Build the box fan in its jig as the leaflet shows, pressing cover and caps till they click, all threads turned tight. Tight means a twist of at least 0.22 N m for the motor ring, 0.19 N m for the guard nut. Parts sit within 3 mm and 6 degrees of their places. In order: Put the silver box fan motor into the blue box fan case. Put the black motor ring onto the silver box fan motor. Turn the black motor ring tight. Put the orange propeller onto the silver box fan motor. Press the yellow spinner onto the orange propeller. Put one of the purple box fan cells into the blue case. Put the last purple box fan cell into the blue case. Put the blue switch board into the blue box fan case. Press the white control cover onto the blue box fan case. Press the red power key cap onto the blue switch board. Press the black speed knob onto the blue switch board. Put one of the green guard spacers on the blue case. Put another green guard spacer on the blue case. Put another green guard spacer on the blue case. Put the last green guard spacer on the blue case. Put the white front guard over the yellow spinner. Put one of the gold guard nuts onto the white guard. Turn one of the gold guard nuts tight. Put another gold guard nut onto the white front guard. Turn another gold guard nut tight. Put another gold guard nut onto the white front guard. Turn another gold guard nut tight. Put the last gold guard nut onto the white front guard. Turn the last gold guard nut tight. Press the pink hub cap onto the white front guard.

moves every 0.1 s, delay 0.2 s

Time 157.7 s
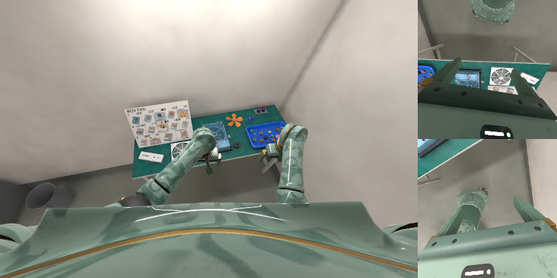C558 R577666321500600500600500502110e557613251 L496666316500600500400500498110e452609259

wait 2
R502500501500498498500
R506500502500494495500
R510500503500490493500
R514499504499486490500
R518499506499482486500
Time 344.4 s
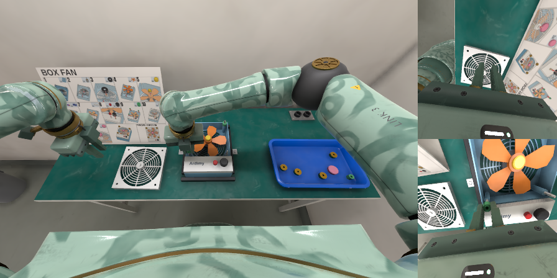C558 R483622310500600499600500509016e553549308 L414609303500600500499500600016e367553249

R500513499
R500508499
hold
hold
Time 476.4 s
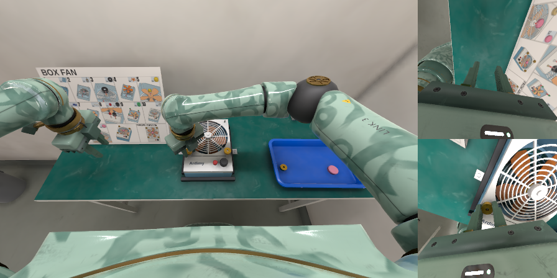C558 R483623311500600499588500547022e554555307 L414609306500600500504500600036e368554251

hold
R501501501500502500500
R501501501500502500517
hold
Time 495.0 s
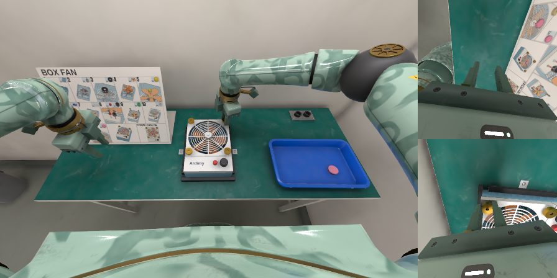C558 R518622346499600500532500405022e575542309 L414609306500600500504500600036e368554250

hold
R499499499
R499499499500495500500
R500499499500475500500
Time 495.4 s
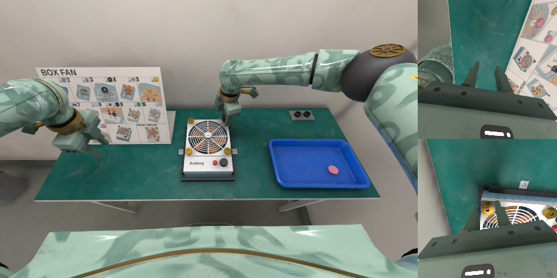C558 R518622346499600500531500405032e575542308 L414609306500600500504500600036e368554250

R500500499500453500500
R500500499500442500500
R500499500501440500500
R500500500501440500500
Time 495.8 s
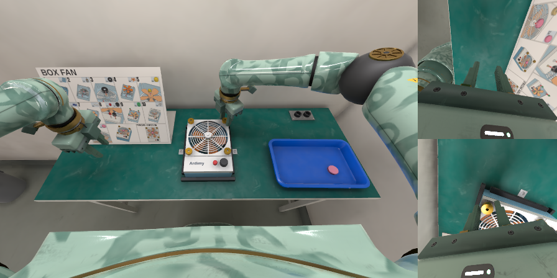C558 R518622346499600500571500430032e576546308 L414609306500600500504500600036e368554250

R500500500500441499500e501507498
R500500499500440499500
R500499499500441500500
R501500499500440500500
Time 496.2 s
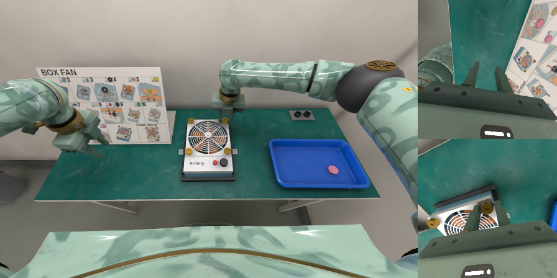C558 R518622346500600500599500513032e576550307 L414609306500600500504500600036e368554250

R500500500501441500500
R500500500501441500500
R500499500500440500500
R500499499500440499500
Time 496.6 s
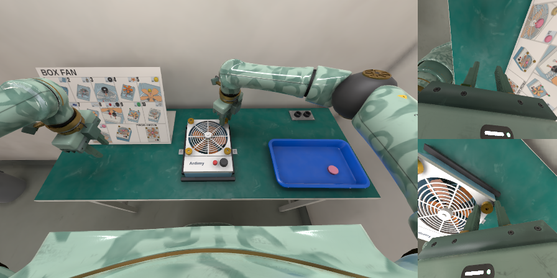C558 R518622346499600500552500585032e577554306 L414609306500600500504500600036e368554250

R500500499501441499500
R500500499501440500500
R500499500500440500500
R500500500500440500500e499504499
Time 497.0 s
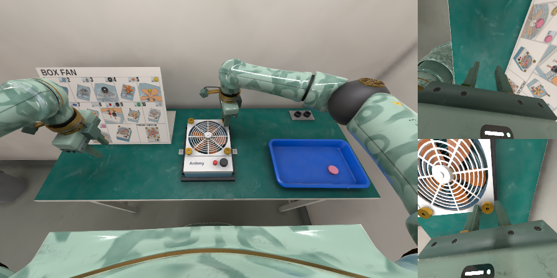C558 R518622346500600500466500594032e577558305 L414609306500600500504500600036e368554250

R499500500500441500500
R500499499501441500500
R500499499501440500500
R501500500501441500500
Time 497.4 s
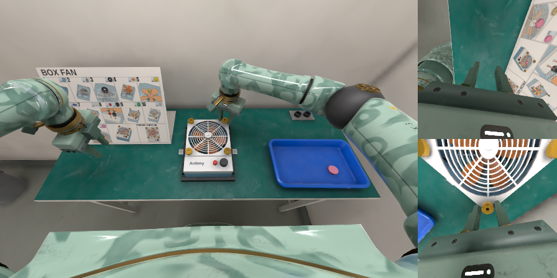C558 R518622346499600500405500531032e577560304 L414609306500600500504500600036e368554250

R500500500500441500500
R500499500500440500500
R499499499500444500500
R500500499501466500500
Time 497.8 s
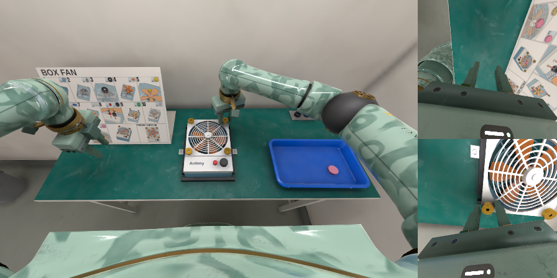C558 R518622346499600500417499445032e576563303 L414609306500600500504500600036e368554250

R500500500501488500500
R501500500
hold
R500499499500500500468
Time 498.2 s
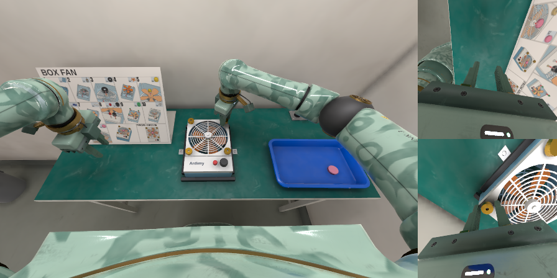C558 R518622346499600500447500415032e576565303 L414609306500600500504500600036e368554250

R500499499
hold
hold
R500500499500505500500
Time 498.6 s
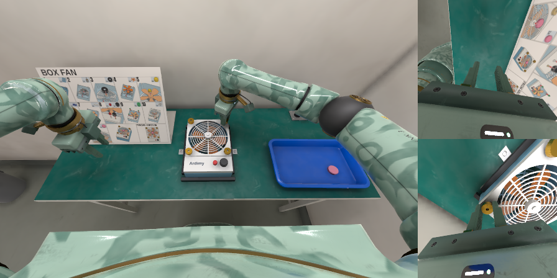C558 R518622346499600500447500415023e576564303 L414609306500600500504500600036e368554250

R500500499500525500500
R500500499499547500500
R500500500499558500500
R500500500500560500500
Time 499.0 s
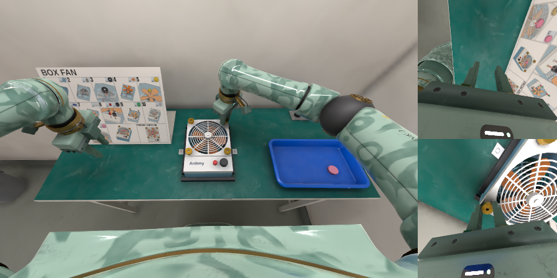C558 R518622346500600500420500440023e576563303 L414609306500600500504500600036e368555250

R500500500500560500500
R500500500500560500500
R501500500500560500500
R501500500500559500500e502490503
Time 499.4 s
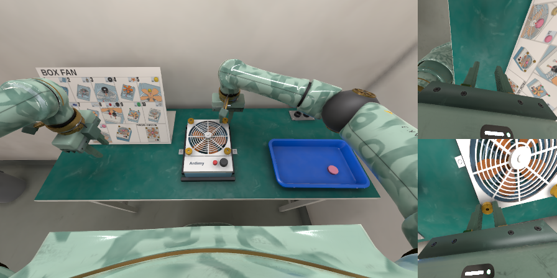C558 R518622346500600500403500526023e577561304 L414609306500600500504500600036e368555250

R501500500500559500500
R501500500500559500500
R501500500500559500500
R501500500500559500500
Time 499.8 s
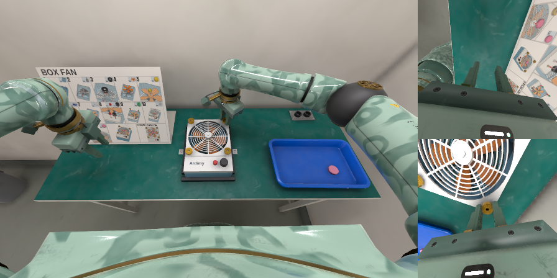C558 R518622346499600500460500592023e577557306 L414609306500600500504500600036e368554250

R501500500500560500500
R501500500500560500500
R501500499500560500500
R501500499500560500500
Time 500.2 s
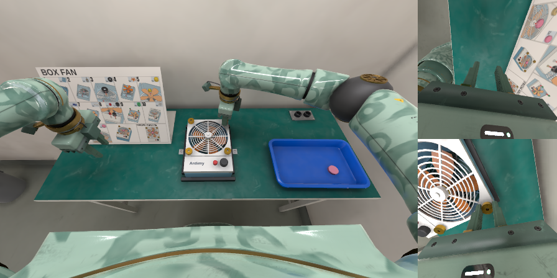C558 R518622346500600500546500589023e577554306 L414609306500600500504500600036e368554250

R501500499500559501500e500489502
R501500500500560501500
R501500500499559501500
R501500500499559501500
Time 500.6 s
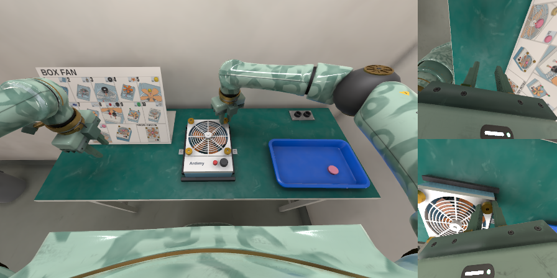C558 R518622346500600501598500518022e577549307 L414609306500600500504500600036e368555251

R501500500500560500500
R501500500500560500500
R501500500500560500500
R501500500500555500500
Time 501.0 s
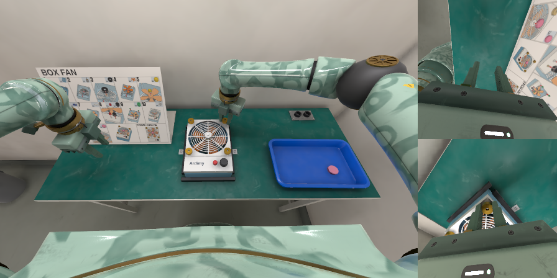C558 R518622346499600500575501434022e576546308 L414609306500600500504500600036e368555250

R501500500500535500500
hold
hold
R501500500500500500500
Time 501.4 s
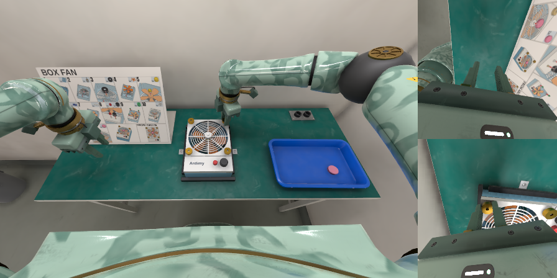C558 R518622346499600500532500405022e575543308 L414609306500600500504500600036e368555250

hold
R501500500500499500510
R501500500500499500500
hold
hold
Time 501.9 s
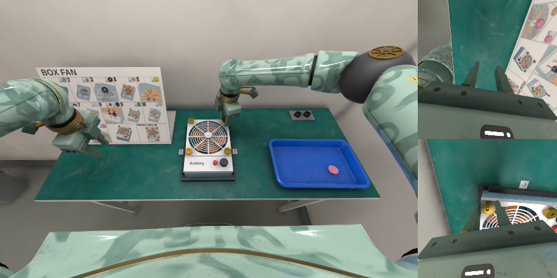C558 R518623346500600500532500405032e575543308 L414609306500600500504500600036e368554250

R500499499500496500500
R500499499500475500500e500501500
R500500499500453500500
R500500500500443500500
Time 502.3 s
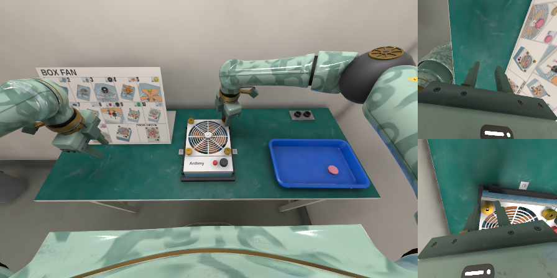C558 R518622346499600500547500411032e575543308 L414609306500600500504500600036e368554250

R500499500500440500500
R500499499500440500500
R500500500501441500500
R500500500501441500500
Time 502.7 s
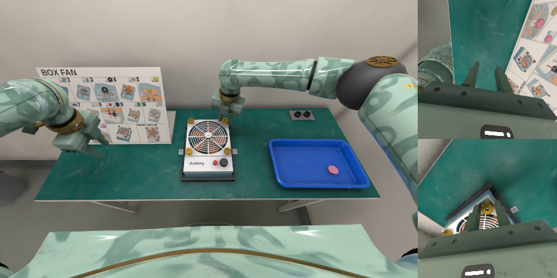C558 R518622346499600500598501480032e576548308 L414609306500600500504500600036e368555250

R500500499500440499500
R500500499500441499500
R500500499500440500500
R500499500500440500500
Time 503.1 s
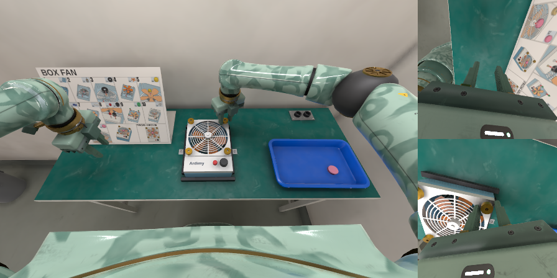C558 R518623346500600500577500564032e577553307 L414609306500600500504500600036e368555250

R500499500501440500500
R500499500501441500500e501505499
R500500499500441500500
R500500499500440500500
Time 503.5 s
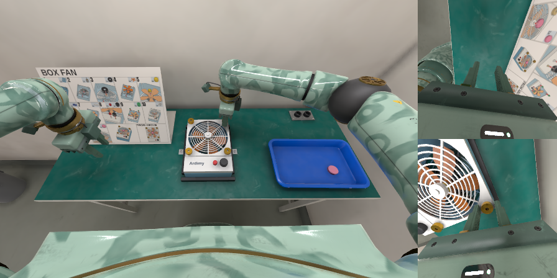C558 R518622346499600500498500600032e577556306 L414609306500600500504500600036e368555250

R500500500501440500500
R500500500501440500500
R500499499500441500500
R500499499500441499500
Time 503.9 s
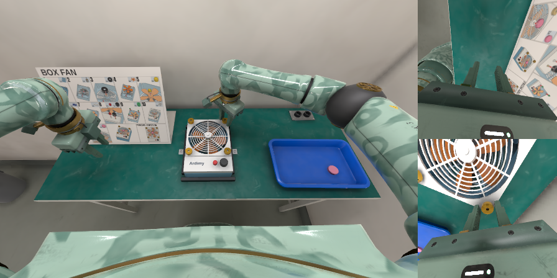C558 R518622346499600500420499560032e577559305 L414609306500600500504500600036e368554250

R500500500501440500500
R500500500501441500500
R500500499500441500500
R500499499500440500500
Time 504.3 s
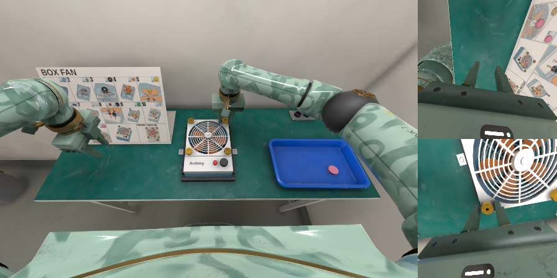C558 R518622346500600500403500476032e577563304 L414609306500600500504500600036e368554250

R500500500501445500500
R500500500501466500500
R500499499500488500500
hold
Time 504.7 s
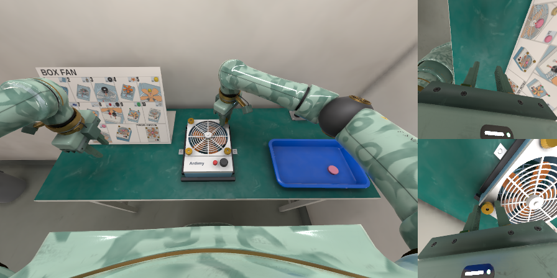C558 R518623346499600500445500417032e576565303 L414609306500600500504500600036e368554250

hold
R500500500500500500468
hold
hold
